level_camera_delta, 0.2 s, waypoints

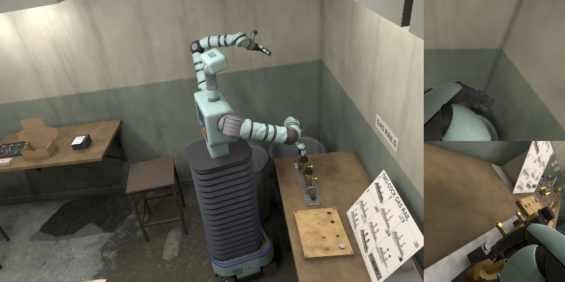R 353 1230 1666, 0 100 -1, 24 -1 -97, 24, tips 13 21 105, 17 58 105, 4 57 105. L 244 690 2020, 76 53 -37, -20 -36 -91, 81, tips 13 10 103, 18 -89 104, 3 -89 105. Base. Camera 1287, -8 53 85, 99 16 0

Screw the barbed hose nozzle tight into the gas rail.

R500500500500500500483t500508498i500496499m500497499 L500500500500500500500 B500500500
